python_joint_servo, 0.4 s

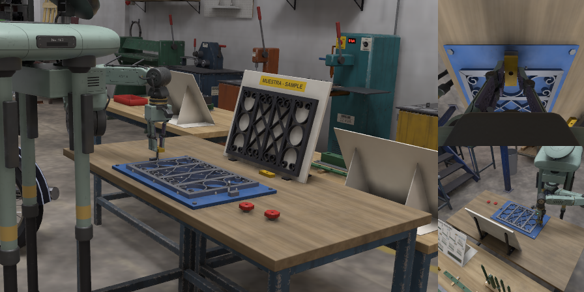R joints -66 103 70 139 -114 -93 -152, 513 -38 918, 0 0 -100, 97 -25 0, 24. Torso joints 619. Base. Camera -885 -1420 1359, 77 60 -22, 63 -78 4
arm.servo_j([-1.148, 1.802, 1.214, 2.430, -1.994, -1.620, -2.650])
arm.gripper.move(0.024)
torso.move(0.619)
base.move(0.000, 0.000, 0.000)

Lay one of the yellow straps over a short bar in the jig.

arm.servo_j([-1.148, 1.793, 1.235, 2.440, -1.972, -1.610, -2.652])
arm.gripper.move(0.000)
